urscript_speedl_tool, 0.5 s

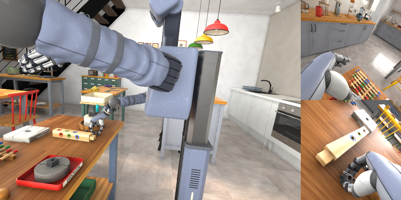R -314 417 912, 0 100 1, -99 0 -16, 19, tips 15 30 125, 24 64 126, 7 63 126, -10 40 66, -21 39 60. L -364 5 529, -72 58 37, 46 0 89, 96, tips 15 12 123, 21 -106 124, 4 -106 125, -13 -107 122, -28 -104 102. Base. Camera 436, 1 19 98, 100 -8 0

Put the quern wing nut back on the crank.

speedl(in_tool([0.000, 0.000, 0.000, 0.00, 0.00, 0.00]), a=5) # right
rq_move(255) # right
set_thumb([0.004, 0.034, -0.016]) # right
set_index([-0.004, -0.021, -0.007]) # right
set_middle([-0.002, -0.013, -0.009]) # right
set_ring([0.000, -0.001, -0.006]) # right
set_little([0.001, 0.000, -0.006]) # right
speedl(in_tool([0.000, 0.000, 0.000, 0.00, 0.00, 0.00]), a=5) # left
rq_move(0) # left
set_thumb([0.000, 0.000, 0.000]) # left
set_index([0.000, 0.000, 0.000]) # left
set_middle([0.000, 0.000, 0.000]) # left
set_ring([0.000, 0.000, 0.000]) # left
set_little([0.000, 0.000, 0.000]) # left
set_base([0.000, 0.000, 0.000])
